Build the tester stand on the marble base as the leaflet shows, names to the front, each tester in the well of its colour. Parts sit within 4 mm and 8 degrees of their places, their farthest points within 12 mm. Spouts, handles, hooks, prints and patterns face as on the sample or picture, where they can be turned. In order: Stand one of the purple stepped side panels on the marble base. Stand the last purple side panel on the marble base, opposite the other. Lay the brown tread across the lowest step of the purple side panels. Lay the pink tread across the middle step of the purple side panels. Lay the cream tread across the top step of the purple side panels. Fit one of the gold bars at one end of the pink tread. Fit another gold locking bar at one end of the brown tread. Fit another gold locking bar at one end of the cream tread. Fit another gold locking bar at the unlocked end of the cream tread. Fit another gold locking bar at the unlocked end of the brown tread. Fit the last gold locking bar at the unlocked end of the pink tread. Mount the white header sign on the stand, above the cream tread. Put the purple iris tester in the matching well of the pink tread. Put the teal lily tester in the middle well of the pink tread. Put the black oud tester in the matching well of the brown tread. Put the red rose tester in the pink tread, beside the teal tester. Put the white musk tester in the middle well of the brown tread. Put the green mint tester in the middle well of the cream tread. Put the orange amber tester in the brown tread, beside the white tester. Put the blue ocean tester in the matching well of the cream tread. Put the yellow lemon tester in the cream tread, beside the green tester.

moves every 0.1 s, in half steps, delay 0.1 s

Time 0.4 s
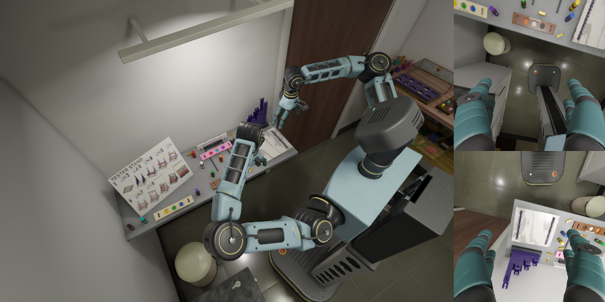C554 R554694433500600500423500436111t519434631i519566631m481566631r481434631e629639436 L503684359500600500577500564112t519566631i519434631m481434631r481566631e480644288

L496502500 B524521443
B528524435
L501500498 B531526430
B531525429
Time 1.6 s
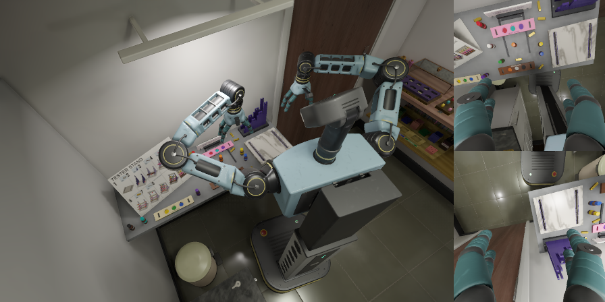C554 R569694453500600500404500472111t519434631i519566631m481566631r481434631e641639425 L493685405500600500596500528112t519566631i519434631m481434631r481566631e444644348

hold
hold
hold
hold
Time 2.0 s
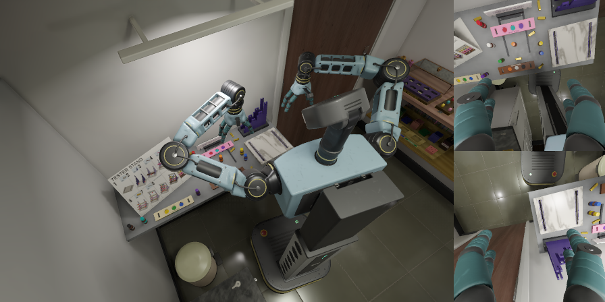C554 R569694453500600500404500472111t519434631i519566631m481566631r481434631e640639425 L493685405500600500596500528112t519566631i519434631m481434631r481566631e444644348

hold
L510512519502504501500t500497500i500504500m500504500r500496500
L521528547503512504500t500488500i500512500m500512500r500488500
L533546580510530507500t500488500i500512500m500512500r500488500
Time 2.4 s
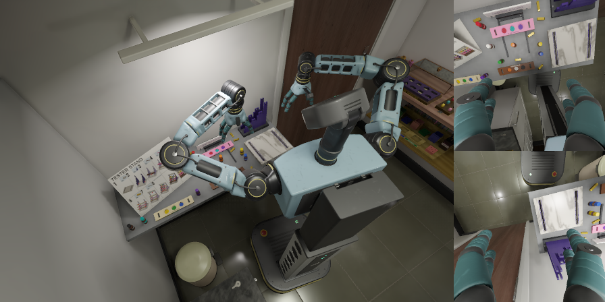C554 R569694453500600500404500472111t519434631i519566631m481566631r481434631e640639425 L494686407500600500596500527111t519564631i519436631m481436631r481564631e445644349

L542558601517552511500t500489500i500511500m500511500r500489500
L545568612525570513500t500489500i500511500m500511500r500489500
L548574615530582511500t500489500i500511500m500511500r500489500e532512573
L545576616536588510500t500489500i500511500m500511500r500489500
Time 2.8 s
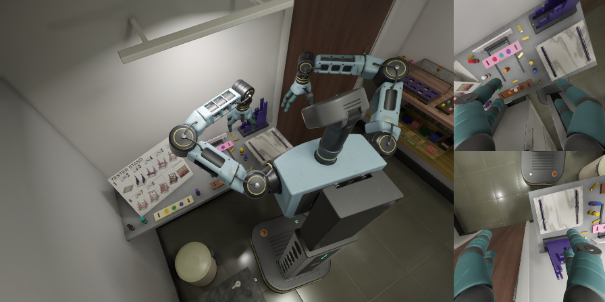C554 R569694453500600500404500472111t519434631i519566631m481566631r481434631e640639425 L502699428495599513599507488077t519546631i519453631m481453631r481548631e451644366

L544576618538590504500t500489500i500511500m500511500r500489500
L542576619537590499500t500489500i500511500m500511500r500489500
L542574619536586496500t500488500i500511500m500511500r500489500
L541572616532576494500t500488500i500512500m500512500r500488500
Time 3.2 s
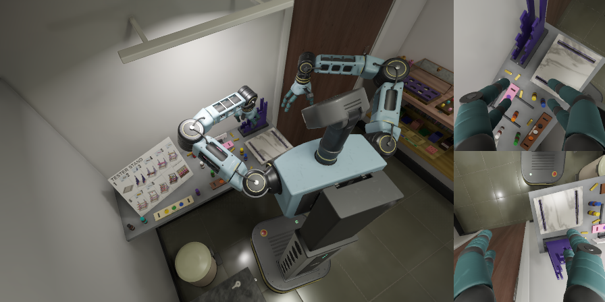C554 R569694453500600500404500472111t519434631i519566631m481566631r481434631e640639425 L509711448505595531582514445054t519534631i519464632m481464632r481536632e454649374

L540564609529566492500t500487500i500512500m500512500r500488500
L532550589523550491500t500488500i500513500m500513500r500487500
L525536565515534492500t500494499i500512499m500512499r500488499
L513518536509518496500t500496499i500506499m500506499r500494499
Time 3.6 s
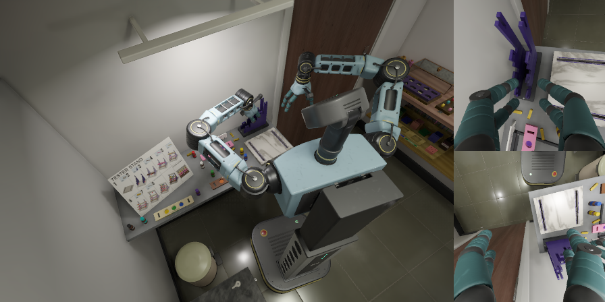C554 R569694453500600500404500472111t519434631i519566631m481566631r481434631e640639425 L516722468524589539556521420022t519518631i519479632m481479632r481521631e460662384

L506506514t500496499i500504499m500504499r500496499
Lt500490497i500512495m500512495r500488495
Lt500497499i500506498m500506498r500494498
Lt500503501i500499501m500499501r500501501
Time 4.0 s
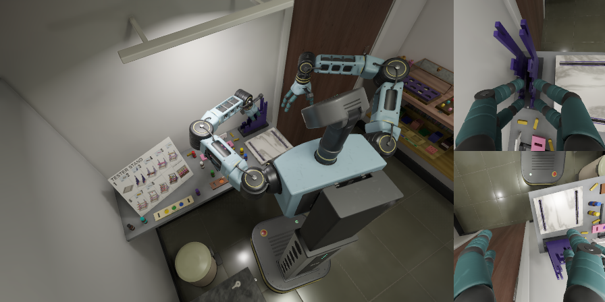C554 R569694453500600500404500472111t519434631i519566631m481566631r481434631e641639425 L517723470525588540553522418006t519511629i519489628m481489628r481511628e460663385

hold
hold
L500498496
hold
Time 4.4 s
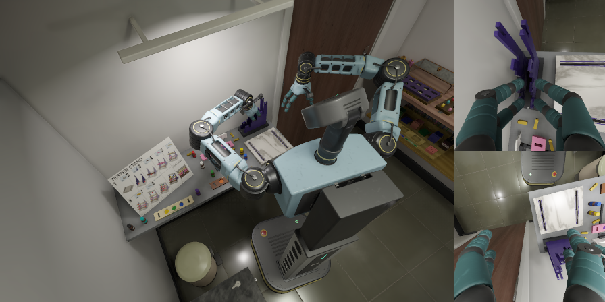C554 R569694453500600500404500472111t519434631i519566631m481566631r481434631e640639425 L517723470525588540553522418016t519516631i519484631m481484631r481516631e460663385

hold
hold
L504516509
L508534520e521514520
L515548524e529518526
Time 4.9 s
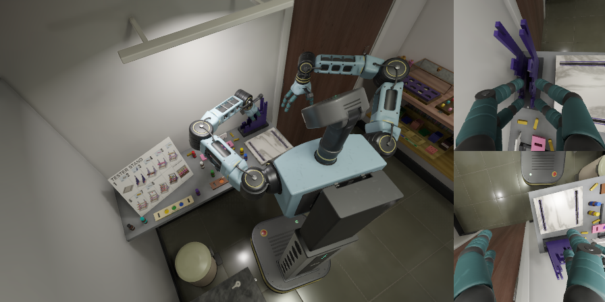C554 R569694453500600500404500472111t519434631i519566631m481566631r481434631e640639425 L518725471525588540553522418016t519516631i519484631m481484631r481516631e462664386

L519552519502500501500
L521548511
L517540507
L512526502
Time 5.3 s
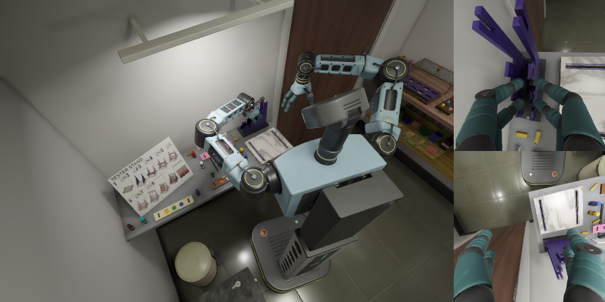C554 R569694453500600500404500472111t519434631i519566631m481566631r481434631e640639425 L520733474525588540553522418016t519516631i519484631m481484631r481516631e465667389

hold
L501502498
Lt500496500i500504500m500504500r500496500
hold
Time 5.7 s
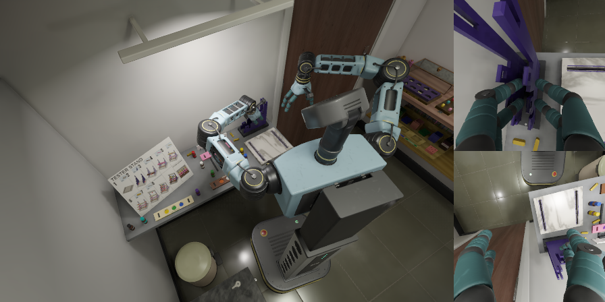C554 R569694453500600500404500472111t519434631i519566631m481566631r481434631e640639425 L522736475525588541553523418016t519516631i519484631m481484631r481516631e467668391

Lt500495500i500505500m500505500r500496500
Lt500495500i500505500m500505500r500496500
Lt500495500i500504500m500504500r500496500
Lt500499500i500502500m500505500r500496500
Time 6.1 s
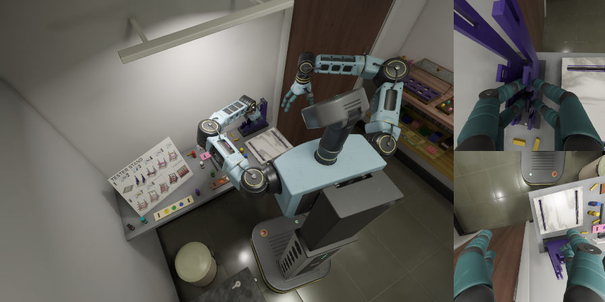C554 R569694453500600500404500472111t519434631i519566631m481566631r481434631e640639425 L522736475525588541553523418005t519510631i519489631m481490631r481511631e467668391

Lt500501500i500499500m500502500r500495500
Lt500493497i500510496m500509496r500492496
Lt500481490i500528484m500525484r500475485
Lt500472481i500540469m500539469r500463470
Lt500470479i500542464m500540465r500461467
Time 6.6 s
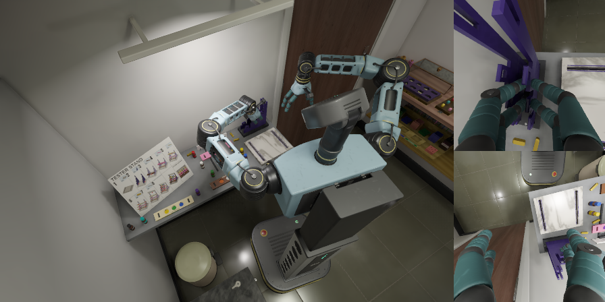C554 R569694453500600500404500472111t519434631i519566631m481566631r481434631e640639425 L522737475525588540553522418001t519508630i519491631m481493630r481506629e467668391

Lt500471480r500465471
Lt500472481
hold
Lr500466472
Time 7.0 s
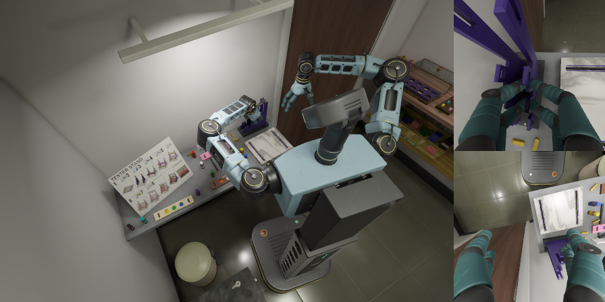C554 R569694453500600500404500472111t519434631i519566631m481566631r481434631e640639425 L522737474526588540553522418000t519507629i519491631m481493630r481504628e467669391

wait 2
L497494501498502499500
L497490501493504496500
L498486499489506494500
L498486499489508494500
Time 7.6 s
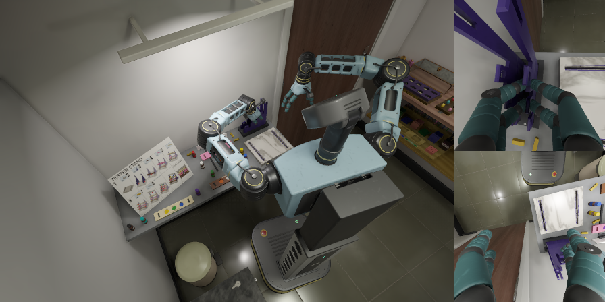C554 R569694453500600500404500472111t519434631i519566631m481566631r481434631e640639425 L522736474527589537552519417000t519507629i519492630m481494630r481504628e467669391

L498486499489508494500
L499486497488508494500
L501486498488508494500
R505500496 L502486496488506494500
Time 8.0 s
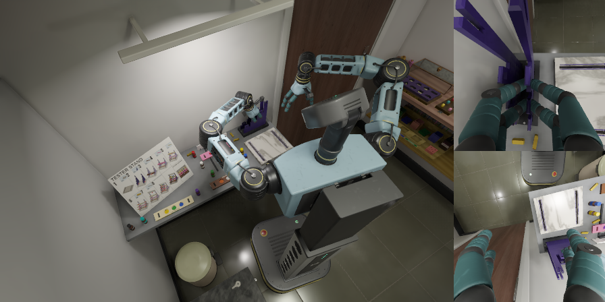C554 R569694453500600500404500472111t519434631i519566631m481566631r481434631e641639425 L522734474533590527548509413000t519507630i519492630m481495629r481504628e469671392

R524502488 L506476489493500496500m500537468r500466473
R552506478 L513466480496490498500
R590508466 L526464473498466499500
R617512457 L538472466498440499500
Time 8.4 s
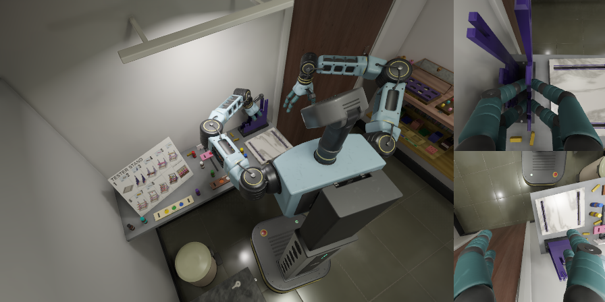C554 R573694452500600500404500472111t519434631i519566631m481566631r481434631e645640424 L523731473535590524548504412000t519507630i519492630m481495629r481504628e469669392

R634512455 L551480459498420499500
R639514455 L561488453499412497500
R639514455 L574494444499408497500r500467474
R639516453 L584498438499406497500e569446527
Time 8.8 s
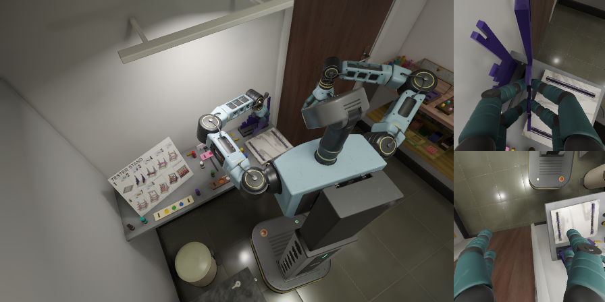C554 R598697443499600501404499472111t519434631i519566631m481566631r481434631e671652409 L532727466520591537585503447000t519507630i519492630m481495629r481504628e471658392

R639516451 L592500433499404497500e591454534
R639516451 L589502434500404496500
R636518447 L574504444500406496500
R632520445 L553502462502410496500
